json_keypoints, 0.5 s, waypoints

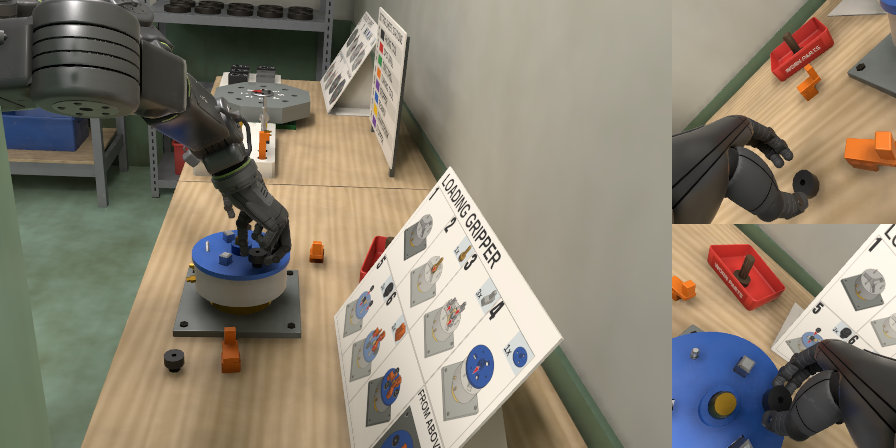R 520 -40 979, -17 2 -98, 98 -12 -17, 23, tips 13 21 105, 20 57 105, 5 56 105, -8 35 47, -18 35 43. L 487 241 912, 0 0 -100, -100 0 0, 34, tips 12 -16 104, 19 -62 105, 5 -63 105, -8 -34 55, -18 -33 50. Base. Camera 538 -916 1447, 10 90 -43, 99 -7 7
{"right": {"points": [540.3, -42.8, 1096.9, 498.8, -37.8, 982.5, 540.7, -43.0, 975.0], "thumb": [12.8, 21.0, 104.6], "index": [20.2, 56.5, 105.3], "middle": [4.7, 56.3, 104.7], "ring": [-8.2, 35.1, 47.1], "little": [-18.3, 34.6, 42.5]}, "left": {"points": [486.6, 241.7, 1032.1, 459.7, 241.4, 912.1, 513.6, 241.3, 912.1], "thumb": [12.4, -16.0, 104.4], "index": [19.4, -62.2, 105.3], "middle": [5.2, -62.9, 105.1], "ring": [-8.4, -33.5, 55.2], "little": [-17.9, -33.0, 49.9]}, "base": [0.0, 0.0, 0.000]}

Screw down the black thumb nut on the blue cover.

{"right": {"points": [529.2, -20.8, 1097.5, 509.6, -61.4, 983.7, 530.2, -18.5, 975.1], "thumb": [12.4, 19.5, 104.6], "index": [20.2, 59.1, 105.3], "middle": [4.7, 60.0, 104.7], "ring": [-8.3, 34.8, 47.1], "little": [-17.9, 33.9, 43.3]}, "left": {"points": [487.0, 241.7, 1031.8, 459.9, 241.5, 911.8, 514.0, 241.4, 911.7], "thumb": [12.6, -15.7, 104.4], "index": [19.4, -61.9, 105.3], "middle": [5.2, -63.0, 105.0], "ring": [-8.4, -33.6, 54.7], "little": [-17.3, -33.3, 49.2]}, "base": [0.1, 0.0, 0.000]}
